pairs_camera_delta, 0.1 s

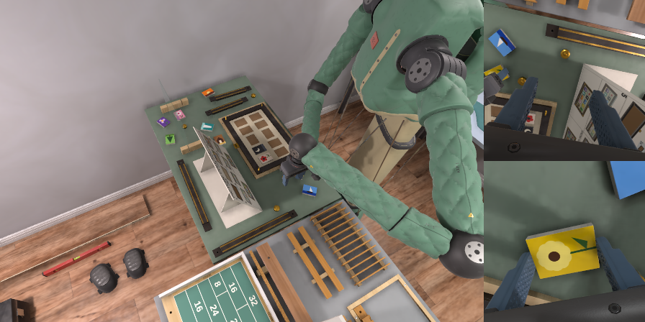R 302 52 1471, -1 56 83, -45 74 -50, 67. L 194 69 1081, 0 56 83, -90 37 -25, 58. Base. Camera 1267, 1 -56 -83

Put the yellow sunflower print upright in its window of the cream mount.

R: position x=+0 y=-3 z=-3 rotation rx=-0.1 ry=+0.0 rz=+0.0 grip=-5 | L: position x=+0 y=+0 z=+0 | base forward=+0 left=+0 turn_left=+0.0
